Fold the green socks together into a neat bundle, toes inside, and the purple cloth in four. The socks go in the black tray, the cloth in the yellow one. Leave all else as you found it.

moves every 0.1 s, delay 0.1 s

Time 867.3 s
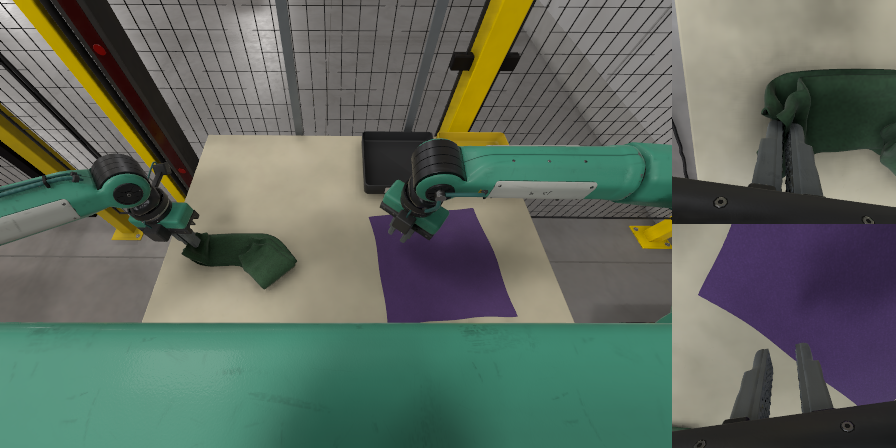C559 R533639320493600506578510439020e630576304 L421648322514599498598486486004e343574263 E500558

L545479489500509501500
L547487488500510501500
L548494488500510501500e524515541
L549502487500510501500e528516543
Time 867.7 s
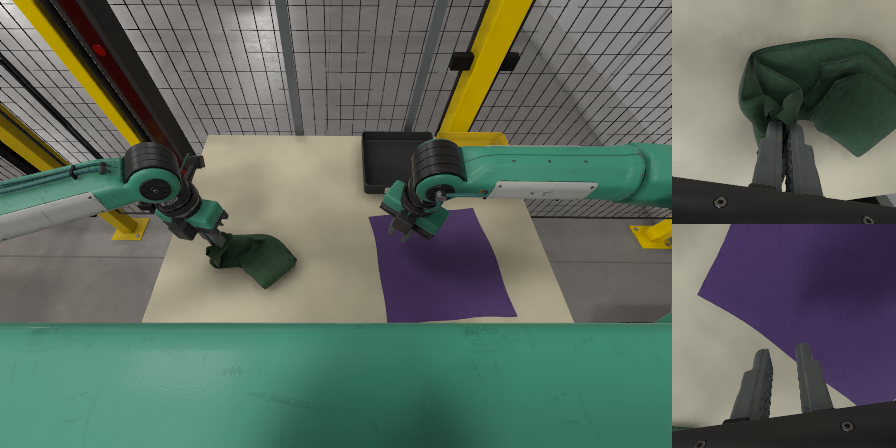C559 R533639320492600506578510439020e629576304 L439640317512599497595488472004e349579276 E500558

L547509488500509501500
L538516490500508501500
L529520492500507501500
L519522494500505500500
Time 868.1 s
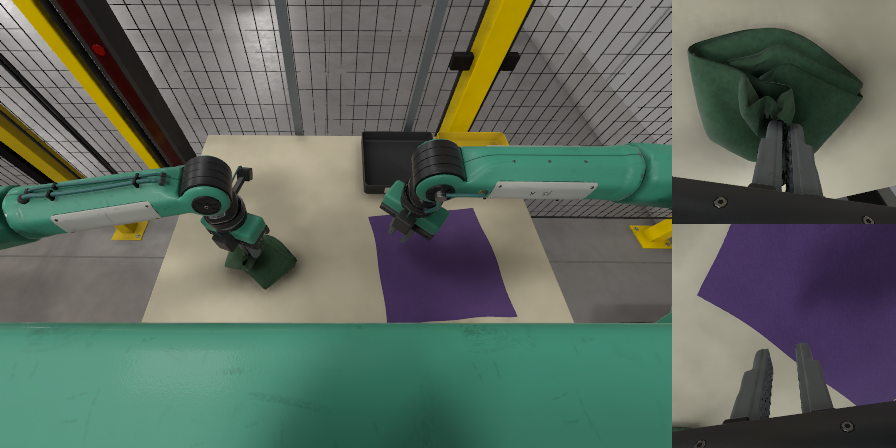C559 R533639320492600506578510439020e629576304 L457645313509599495591490460004e361586292 E500558

L511519496500503500500
L506512497
L504503498501500500516
L503500498
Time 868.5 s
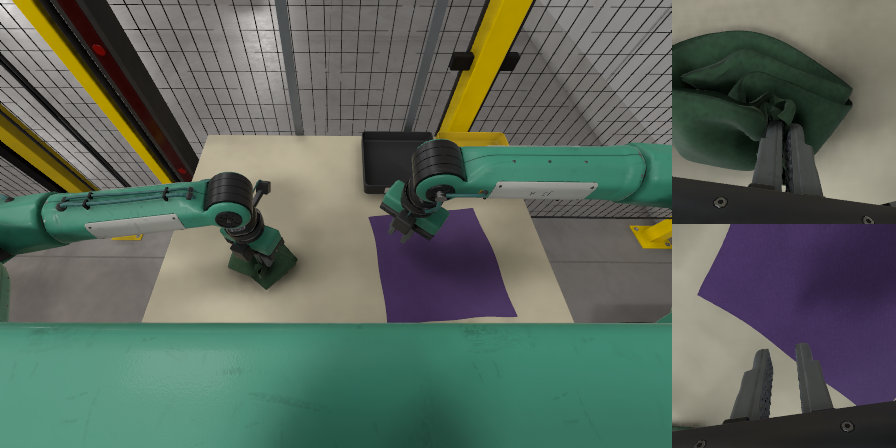C559 R533639320492600506578510439020e629576304 L462652311508600495590490457006e366592295 E500558

L504499497
L510499494
L516498492
L518494491
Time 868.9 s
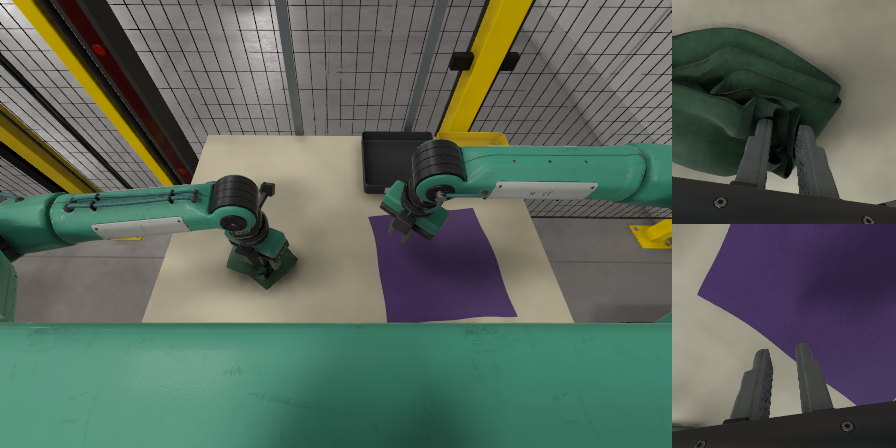C559 R533639320492600506578510439020e629576304 L465652310508600495590490457020e368593297 E500558

L516488491
L511485494
L505485497
L502490498
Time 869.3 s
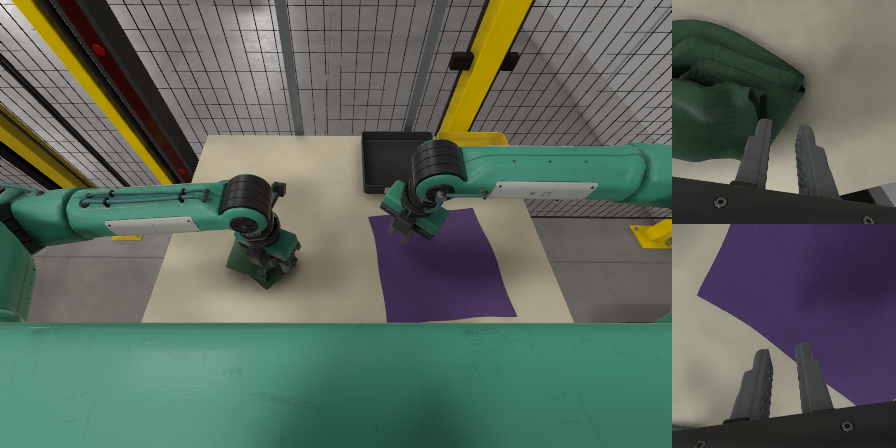C559 R533639320492600506578510439020e629576304 L471647307508600496590491457020e373595301 E500558

hold
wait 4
L498500500
L498501500
hold
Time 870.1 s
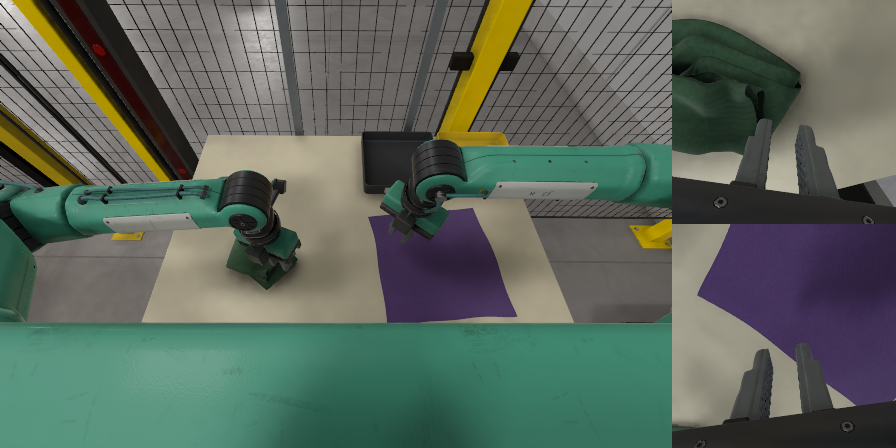C559 R533639320492600506578510439020e629576304 L471646307508600495590491457020e373594302 E500558

hold
hold
L498498501501508500509
L495496502501517500524
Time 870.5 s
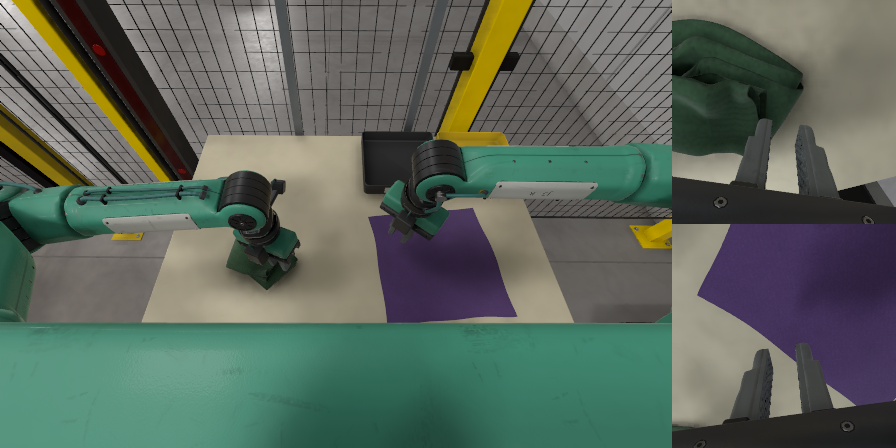C559 R533639320492600506578510439020e629576304 L470646307508600495589491456022e373594302 E500558

L491495504502524500500e494486501
L489494505503529500515e493485500
L489494506503531501500e494485501
L489495506503532501514e494486500
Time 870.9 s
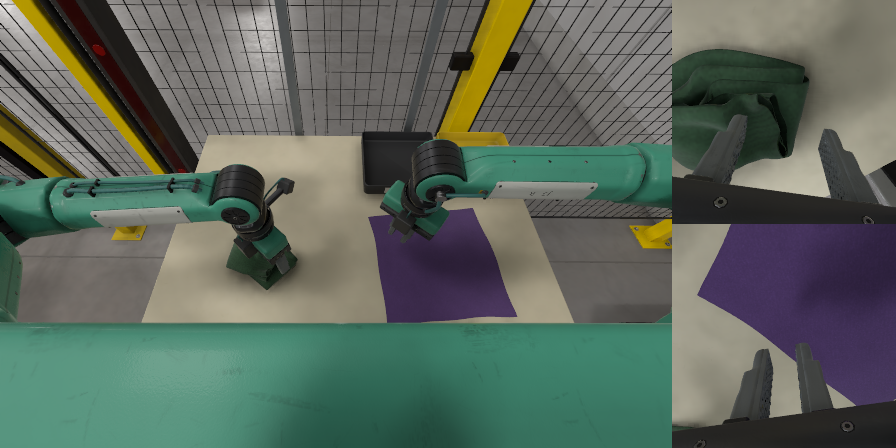C559 R533639320492600506578510439020e629576304 L467644309506600496566493425059e371589302 E500558

L489497506503532501500e494488499
L489498505502531501515e493490498
L488499506502531501500e494489498
L489500506502532501515
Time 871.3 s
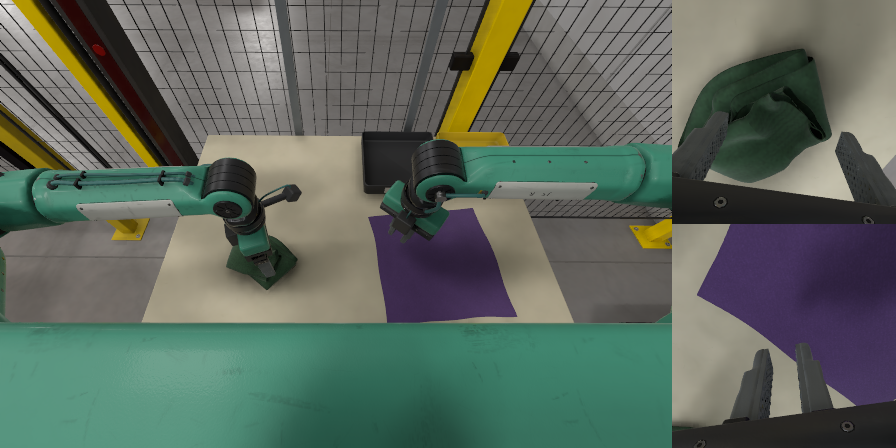C559 R533639320492600506578510439020e629576304 L462643312504600498526497403088e368584301 E500558

L489501506502532502500
L489502506502529502507
L491502504501524501500
L494500503501517501500
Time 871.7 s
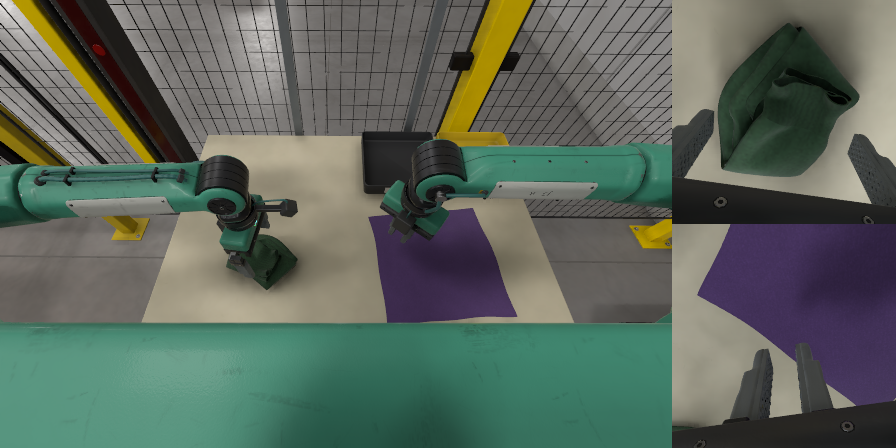C559 R533639320492600506578510439020e629576304 L457644315501600500481500402110e366580300 E500558

L497499501501509500500
hold
L500500499500500500500
hold
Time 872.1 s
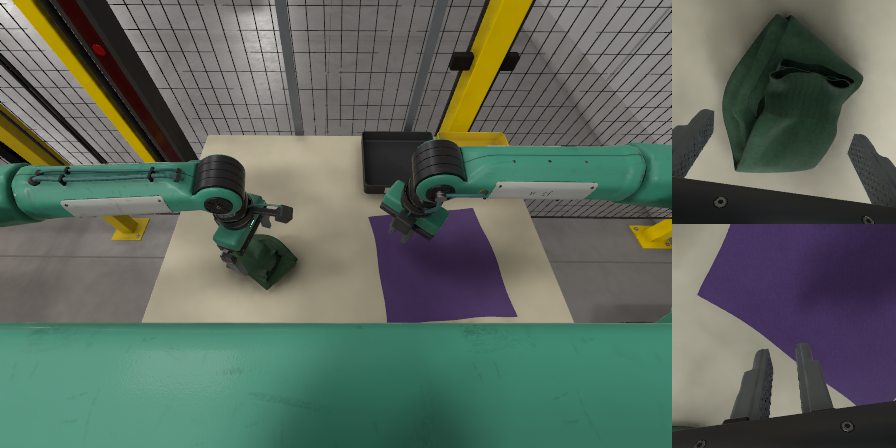C559 R533639320492600506578510439020e629576304 L456644316501600500469500405110e365579299 E500558

L500502499
L500514499
L500526500500499501500
L500527500
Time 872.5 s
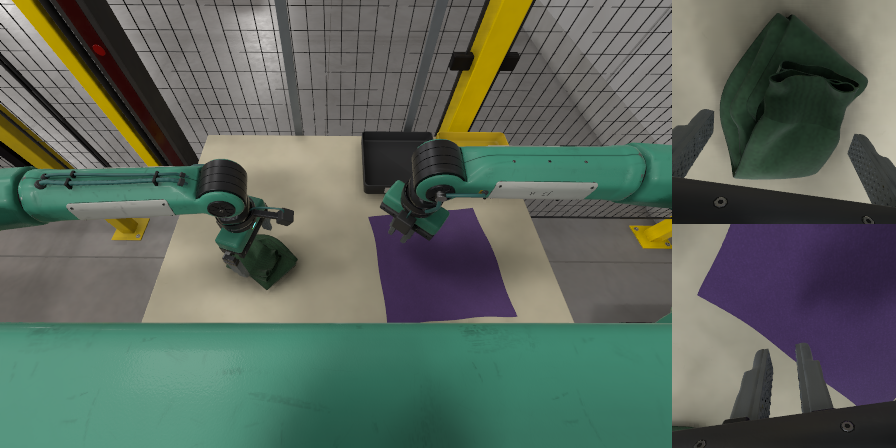C559 R533639320492600506578510439020e629576304 L456648316500600500470500405110e365581299 E500558

L501521501
L501513500
L500508499
L500504499
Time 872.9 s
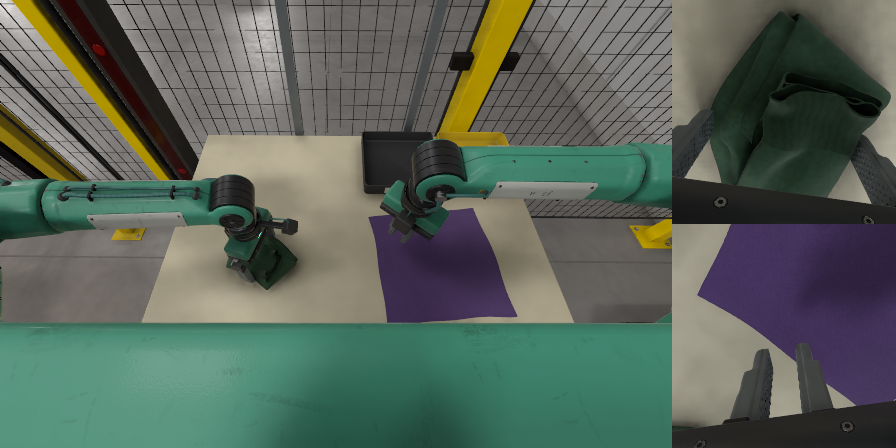C559 R533639320492600506578510439020e629576304 L456657317500600500470500404110e367585299 E500558

hold
L500501499
L500500499500500500478
hold
L500500499499499500462
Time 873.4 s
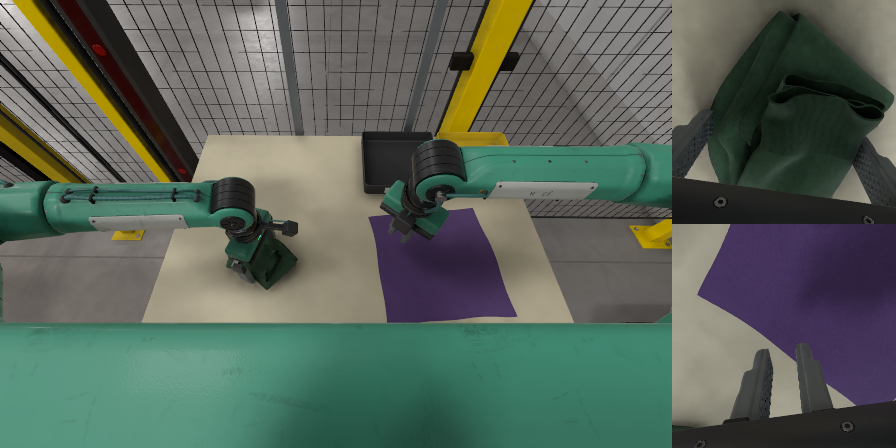C559 R533639320492600506578510439020e629576304 L456658317500600500470500404104e367586299 E500558

hold
L500500499500499500490
L500501499500499500490
L500501499500499500490
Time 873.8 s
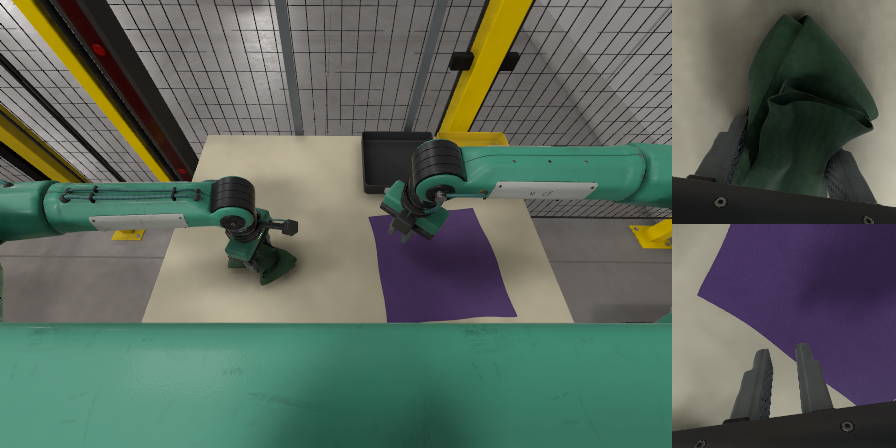C559 R533639320492600506578510439020e629576304 L456658317500600500471500404057e367586299 E500558

L500500499500499500490
L500500499500499500490
L499501499500498500490
L499501499500498500490
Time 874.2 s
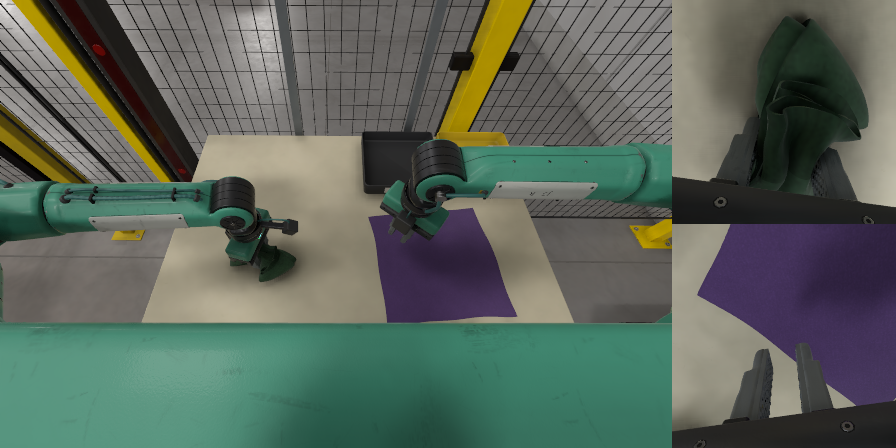C559 R533639320492600506578510439020e629576304 L456658317500600500473500404037e367586299 E500558

L500501498500499500490
L500501498500500500490
L500501499499500500490
L500501499499500500490
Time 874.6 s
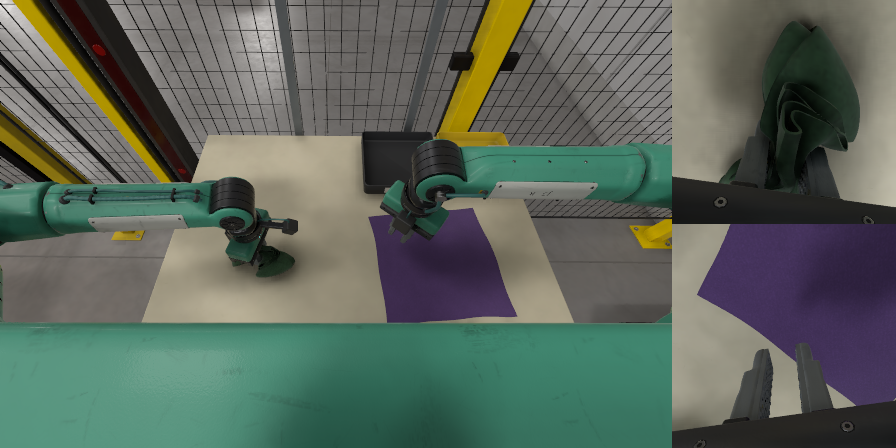C559 R533639320492600506578510439020e629576304 L456658317500600500474500403020e366586299 E500558

L500501499500500500490
L500501499500500500492
L500501499500500500492
L500501499500501501493
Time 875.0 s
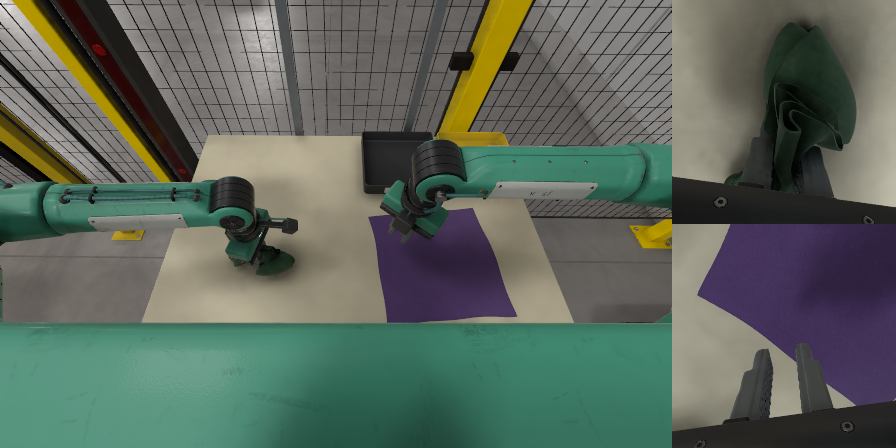C559 R533639320492600506578510439020e629576304 L456658317500600500475500403015e366586299 E500558

L500501499500501501493
L500501499500500500493
hold
hold
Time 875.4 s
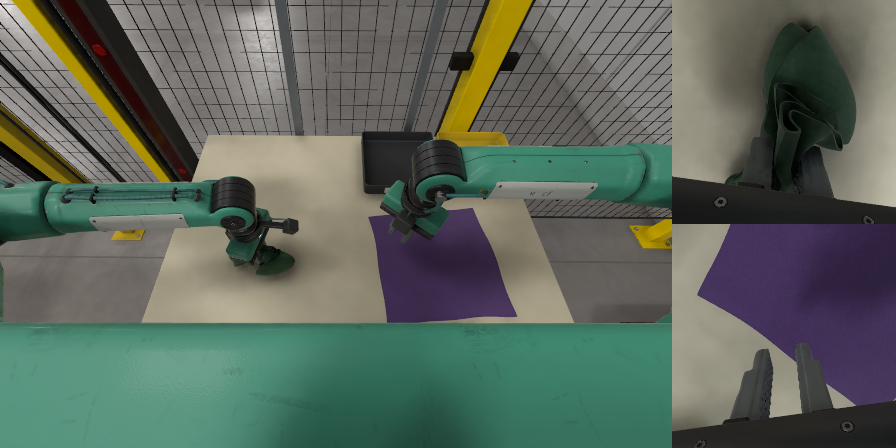C559 R533639320492600506578510439020e629576304 L456658317500600500474500403014e367586299 E500558

hold
R511500504500504500503 L504489503
R523500510499510500505 L510476507501499500500
R533500515498515500500 L518465513503498500500
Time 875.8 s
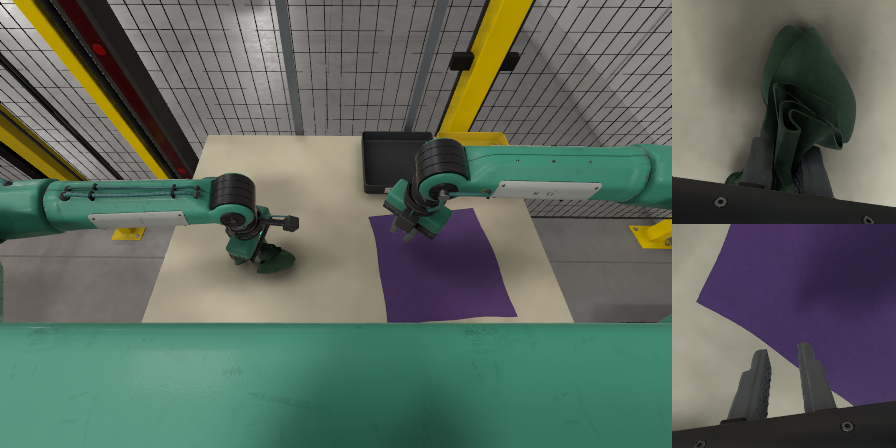C559 R537639321493600506576509435025e631576303 L458655318500600500475500403014e367586299 E500558

R538501517498517499503 L524460517503497500500
R541501519498518499500 L530465524503497500500
R542501520498518499503 L535475529503497500500
R541501519498518499500 L538484531504497500500
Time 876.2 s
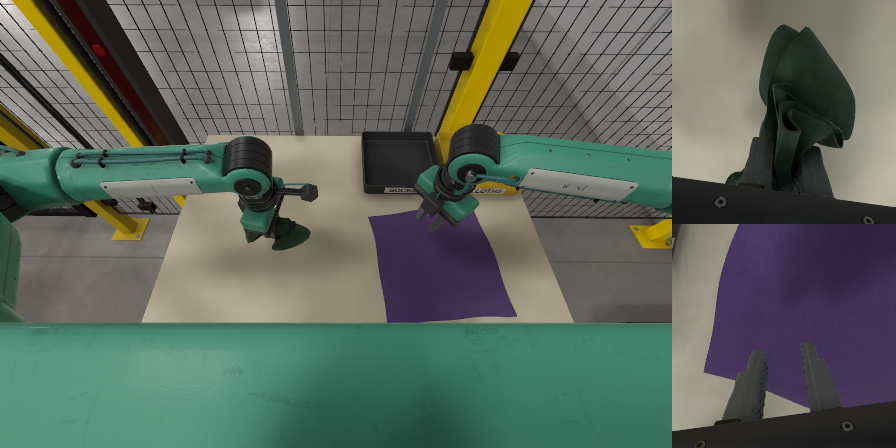C559 R553640329495600504557506418031e640574293 L468640327500600505479505402014e374581308 E500558

R541501519499519499503 L540489533504497500500e540496528
R541501519499519498500 L541491533504497500500e542496526
R540500519498518498503 L541492533504497499500e542495523
R540500519498518499500 L541492533504497499500e542497520
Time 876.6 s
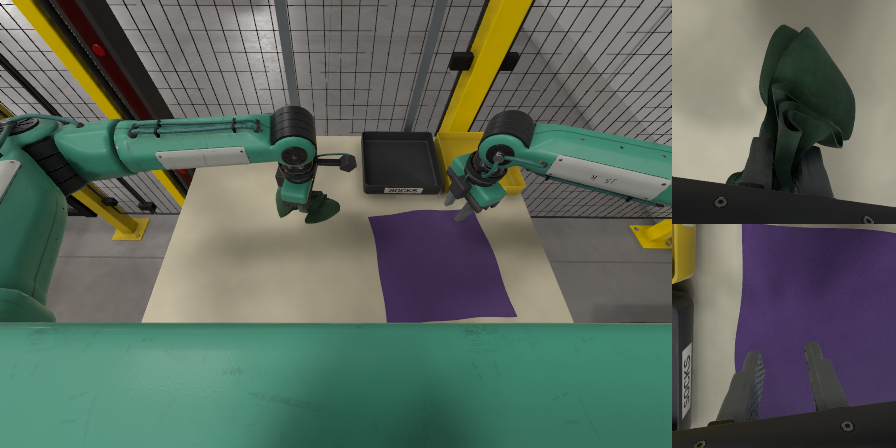C559 R570641337498600503533503406037e646572284 L485636340499600509483509402014e391580320 E500558

R538500518499518499500 L540493533504498499500e542498517
R531500514499514499500 L540494533504498499500e543498515
R521499510499510499500 L540497534504497499500e544498513
R510499505500505499500 L539500533504497499500
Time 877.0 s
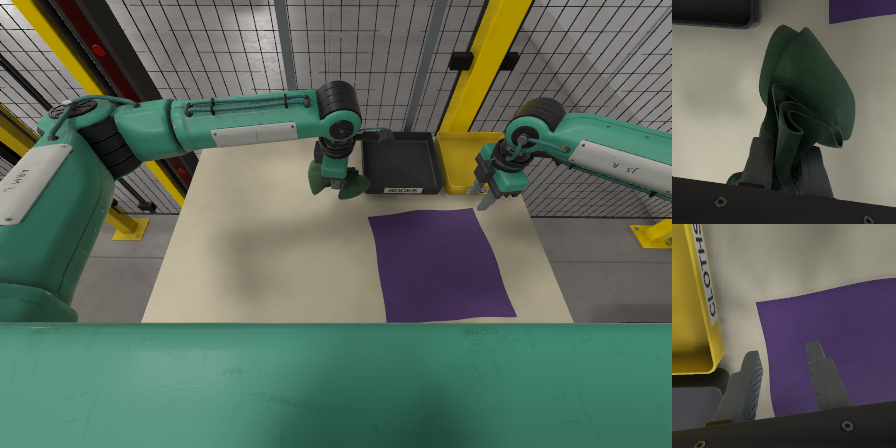C559 R585642344499600500510500401037e649570278 L503633355500599514486513402014e409578327 E500558

R503499501 L539502534505497499500
L539502533505497499500
R499499499500500500500 L540503534504497499500
R499499499 L541503534504497499500
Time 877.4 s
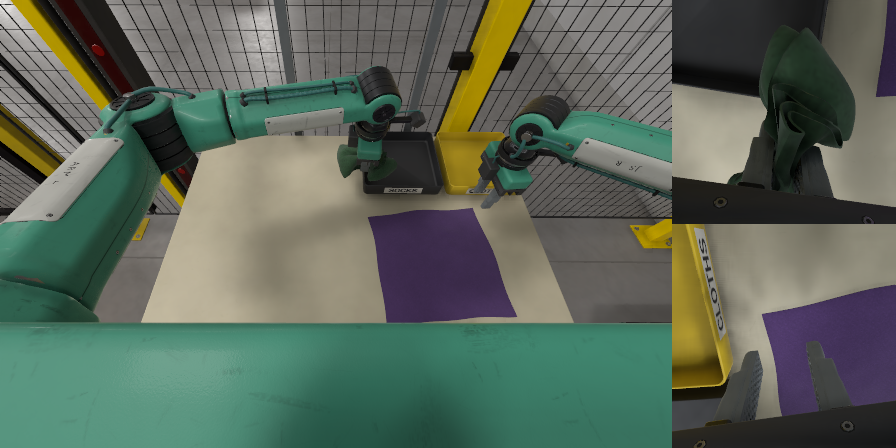C559 R587642345500600500507500400037e649570278 L521634369500598518490518402014e429578331 E500558

L540504534505497499500
L538505533505497499500
L536508531505497499500
L528515524504498499500
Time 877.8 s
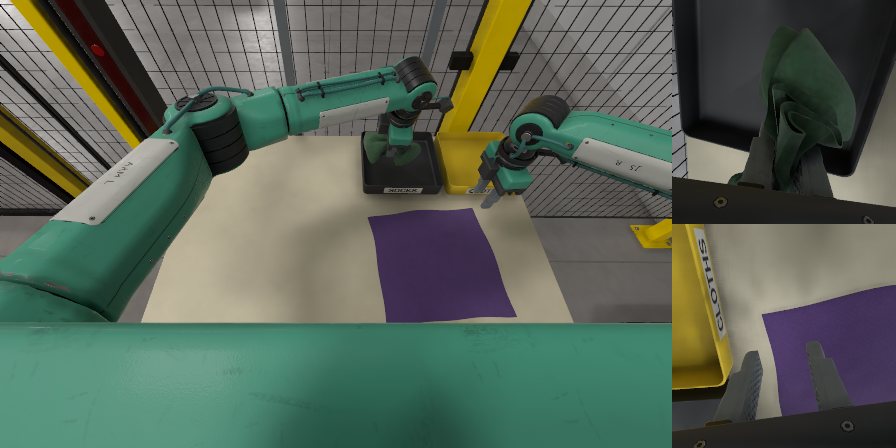C559 R587642345500600500507500400037e649570278 L538637383499597522495522403014e451578330 E500558

L519522517503499499500
L510528511503499499500
L506530507
L504528504
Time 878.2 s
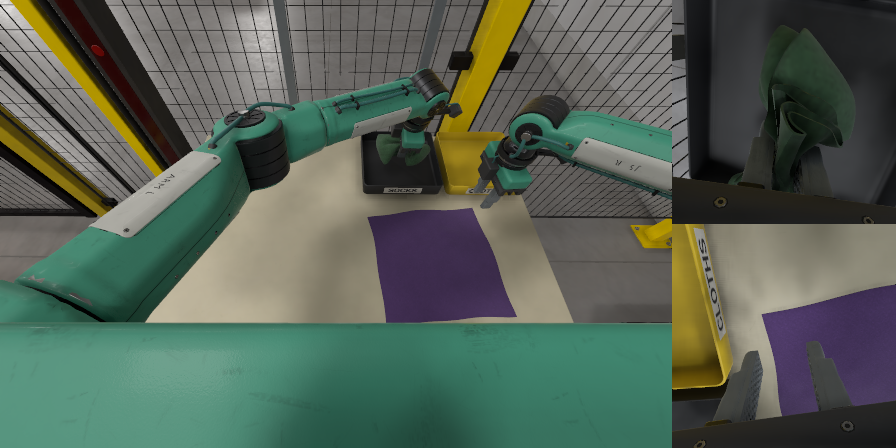C559 R587642345500600500507500400037e649570278 L546647390500597526497525403014e468581325 E500558

L503522503501499499521
L500512501
L499501500501500500530
L498497499e503495499
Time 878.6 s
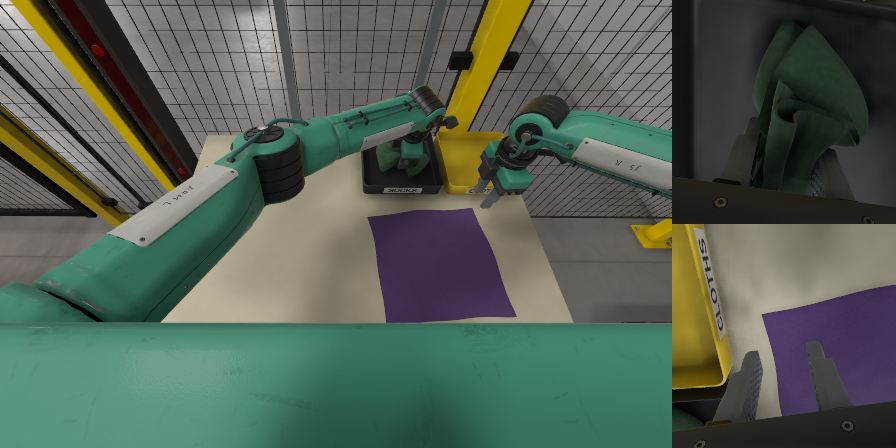C559 R587642345500600500507500400037e649570278 L548655391500597526498526403046e473585322 E500558

L498496498501500500529
L498496499
L499496498
L499489497
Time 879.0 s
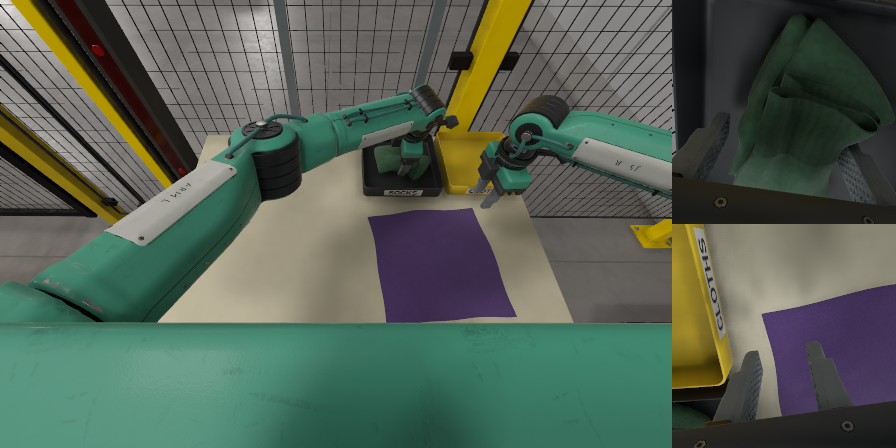C559 R587642345500600500507500400037e649570278 L548654391500596527497527404085e473584322 E500558

L499481495
L499473493
L499470493
L499473494
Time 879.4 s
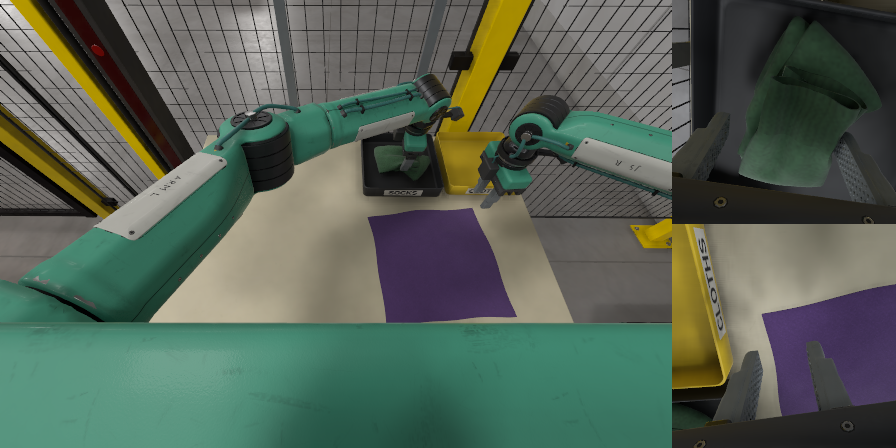C559 R587642345500600500507500400037e649570278 L548645390500596527497527404085e470581324 E500558

L499482495
L499490497
hold
hold
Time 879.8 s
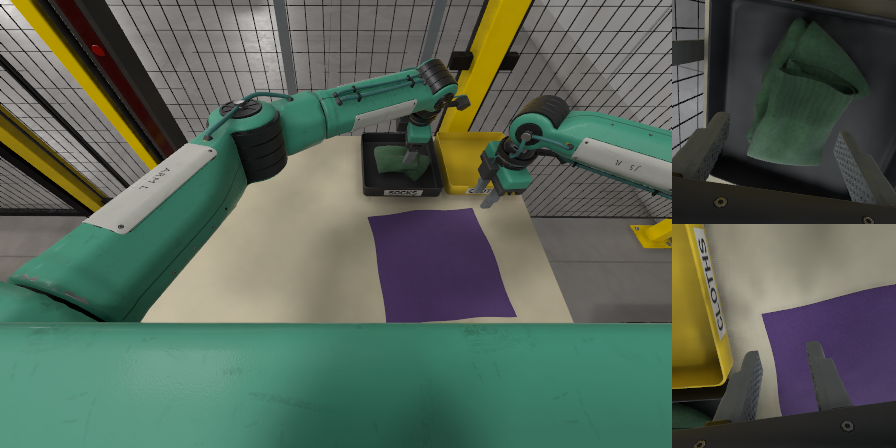C559 R587642345500600500507500400037e649570278 L548639388500596527497527404085e467578326 E500558

hold
hold
R498498499 L498498498
R497498499
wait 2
R499499499
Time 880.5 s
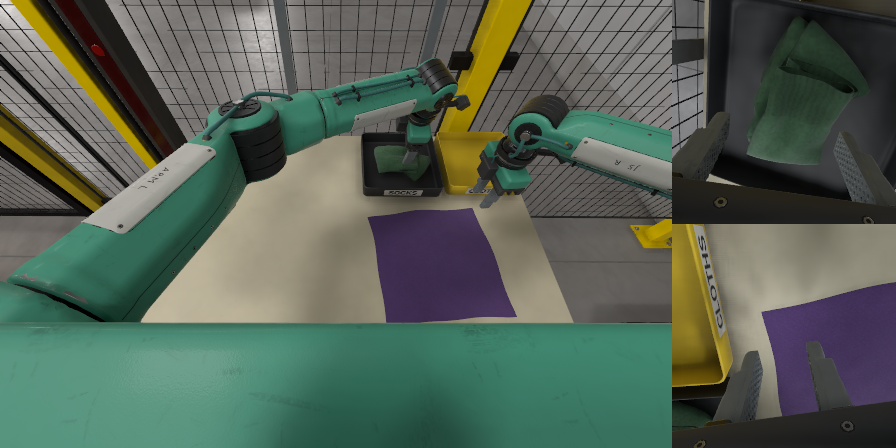C559 R586642345500600500507500400037e649570278 L548639388500596527497527404085e467577326 E500558

hold
R500499498 L496499493499500500494
R503499498 L491499480497499500500
R504501498 L485500466495498499487e473503507
R502506500 L481500455493498499500e467505507
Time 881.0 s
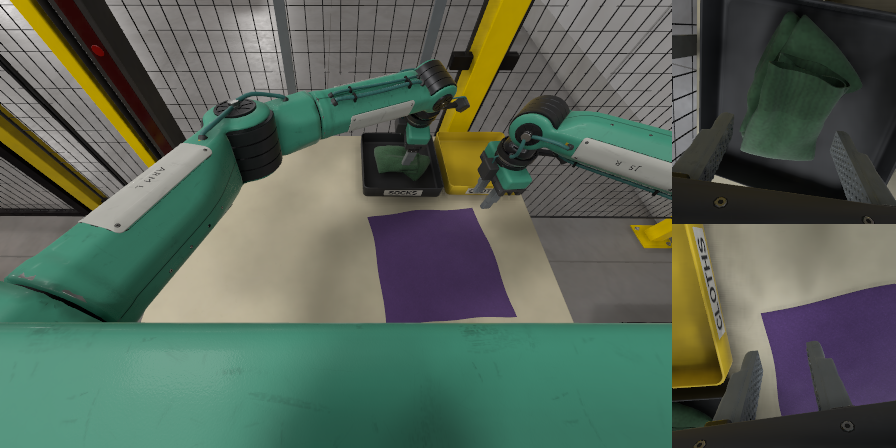C559 R587642345500600500507500400037e649570277 L546639385500597525498525403079e463578327 E500558

R500510501 L478501449492497499490
R499511502 L478501446492497500500
R499512502500501500500 L478501446492497500490
R499512502 L479501446491497500500
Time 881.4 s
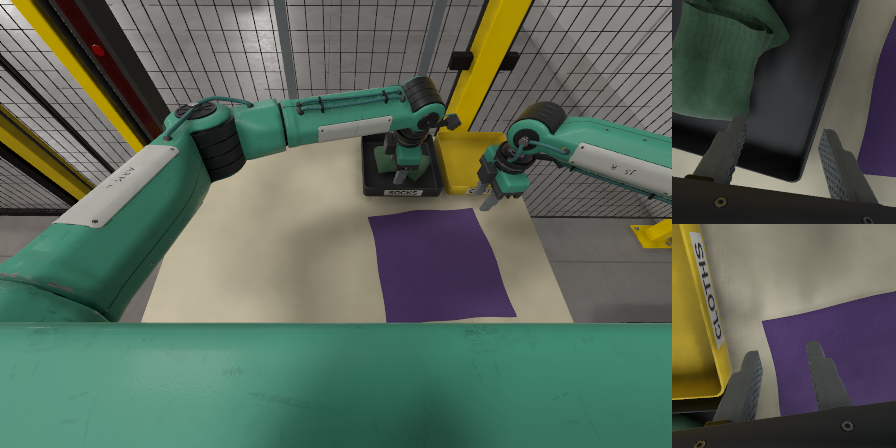C559 R588646346500600500508500400037e649571278 L538639365500599516502516401059e448581330 E500558

R499512502 L479503449491497500491
R499511502 L481508455492498500500e479512497
R499511502 L485516467494498500500
R499511501e497502505 L491525486496499500500
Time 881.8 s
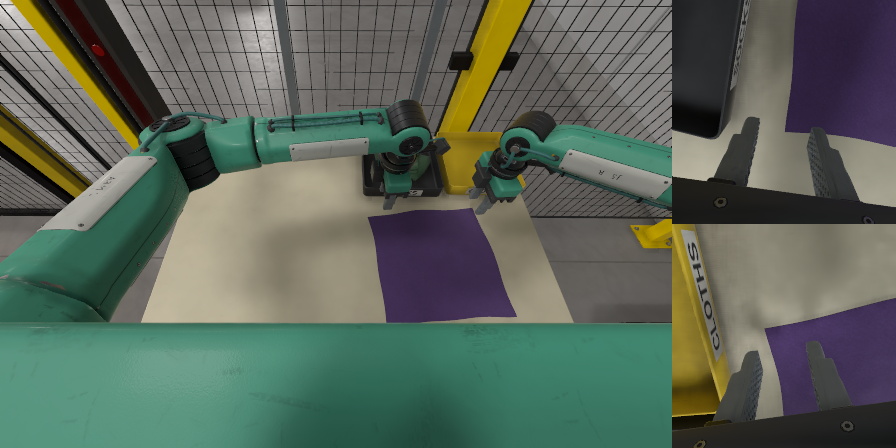C559 R588651347500600500507500400037e648573279 L529641344500600505505505400040e437587329 E500558

R499509501 L496529498497499500500
R499506501 L498527503
R499504500 L499520503499500500497
L499509501500500500497
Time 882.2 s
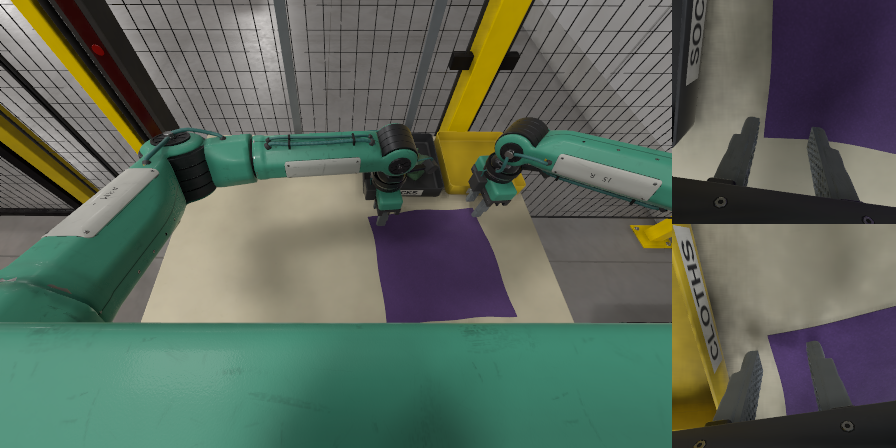C559 R588655348500600500507500400037e647574280 L527652341500600500507500400040e435593327 E500558

hold
hold
hold
hold
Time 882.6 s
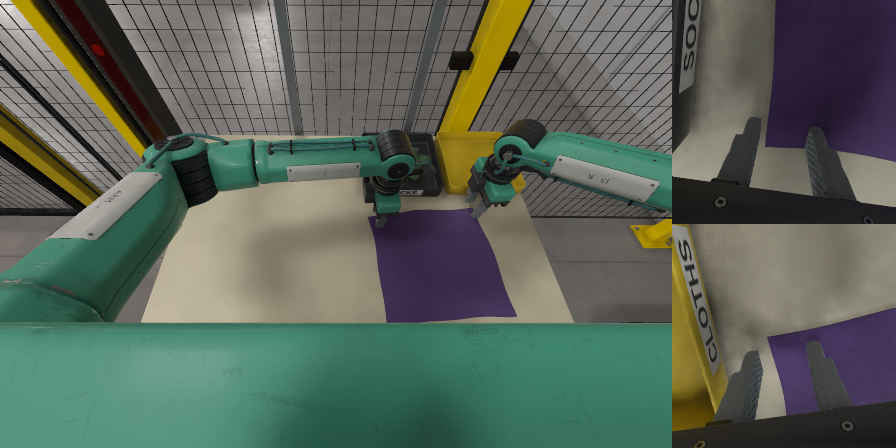C559 R588656348500600500507500400037e647574281 L527655342500600500507500400037e435594326 E500558

hold
R496494498501500499500
R492491496501499499500
R492496496 L499498499500499499500
R494504497500499500500
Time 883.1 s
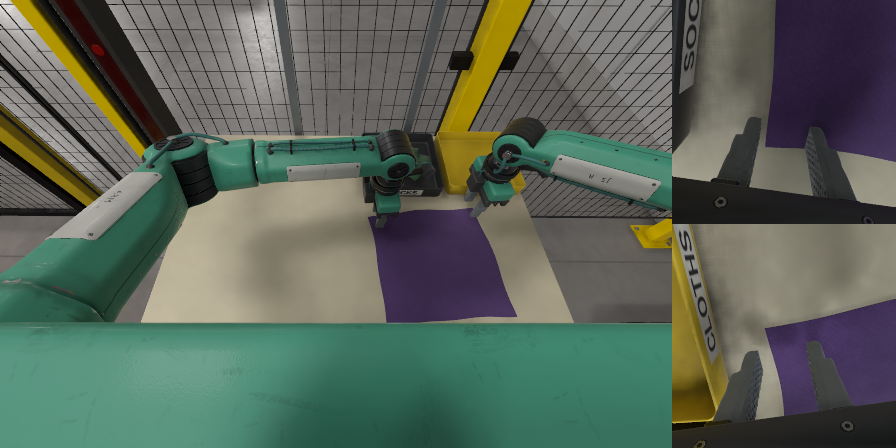C559 R586654347500600501508501400037e647574281 L527655342500600500507500400037e435594326 E500558

R496505498
hold
R499499499
L499499499
L499500499
R499501499 L499502499501499501500
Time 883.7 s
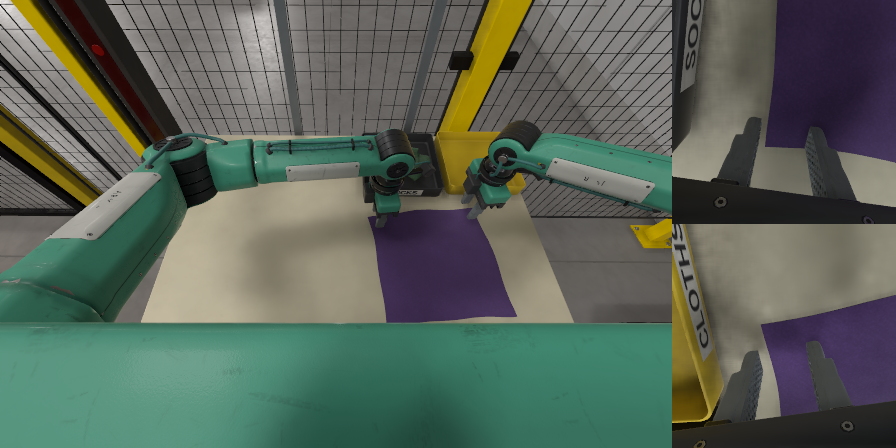C559 R585656347500600501508501400037e646575281 L527655342501600500508500400037e435594326 E500558

R500503499 L499504499
R500506499 L499506499
R499507499 L499507499
R498505499 L499506499
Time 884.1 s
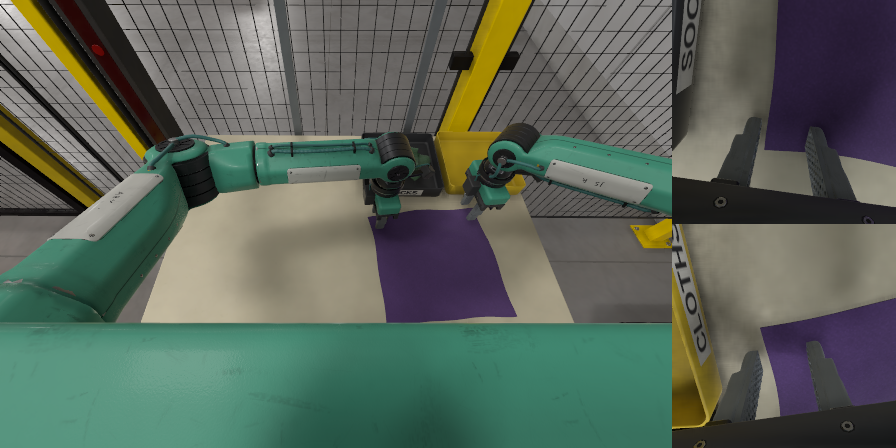C559 R585658347500600501508501400037e646575281 L527657342500600501509501400037e435595326 E500558

R499502500 L499503500
R500502500
R500502499
R500502499 L499502500
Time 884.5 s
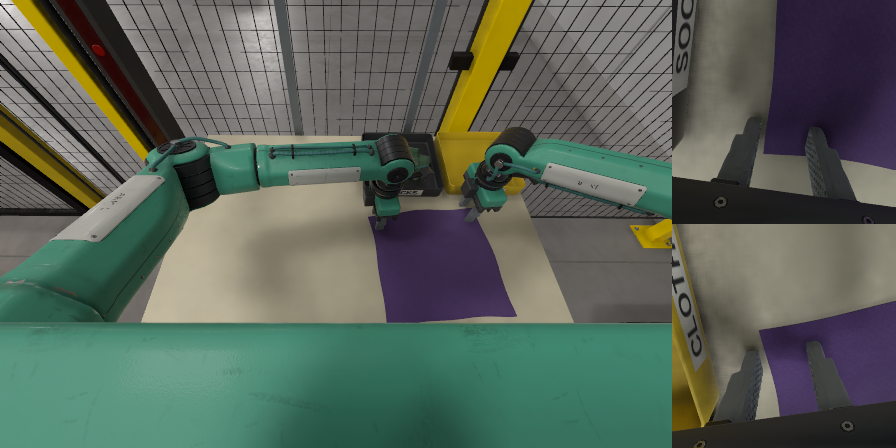C559 R585660347500600501508501400037e646576282 L527658342500600500509500400037e436596326 E500558

R500502499500500500492 L499502500501500500491
L499501500
R500501499499500500486 L498501500500500500490
hold
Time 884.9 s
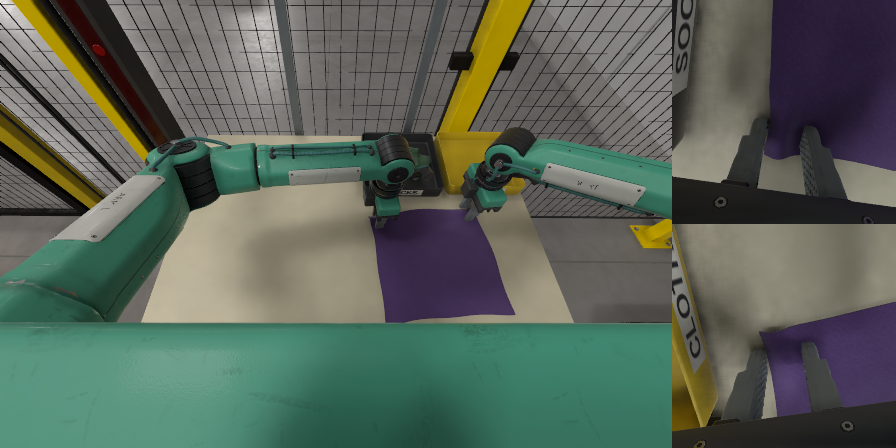C559 R585660347500600501508501400029e646576282 L528658342500600500508501400028e436596326 E500558

R499501500499500500490 L499502500499500500491
hold
R499501499499500500495 L499501499499500500495
hold
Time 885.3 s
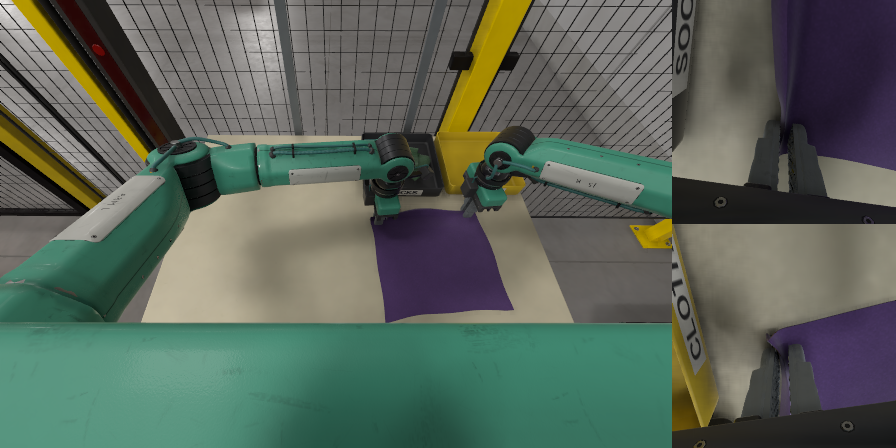C559 R585660347500600499508499400009e646576283 L527658342500600499508499400008e436596326 E500558

hold
hold
R500489494499500500500 L499489494499500500500
R500476487 L499476487499499500490
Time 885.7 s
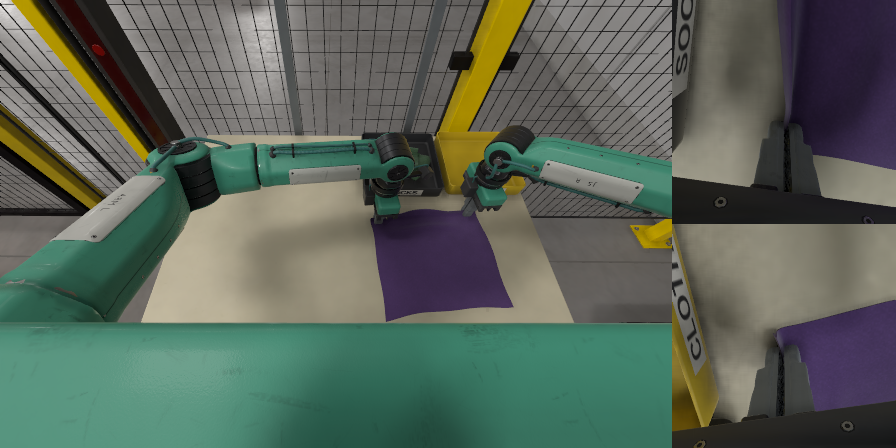C559 R585660347500600498508498400002e645576283 L527658342500600498508498400002e436596326 E500558

R501467476499499500500 L501467477499499500500
R501466466499499500500 L501466468498500500500
R502471459498500500500 L502472460
R503478455 L503478456498500500500
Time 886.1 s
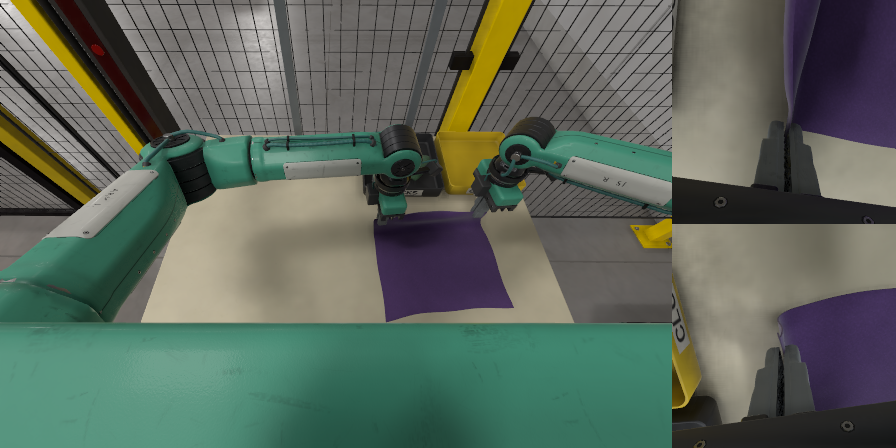C559 R585648338500600496509496400002e650572276 L528646333500600496509496400002e435593327 E500558

R503486452498500500500 L503486453498500500500e505502499
R503493451498499500500 L503493452498500500500e506505498
R503500450497499499500 L503500451498500500500e508508497
R503506450 L503506451497500500500
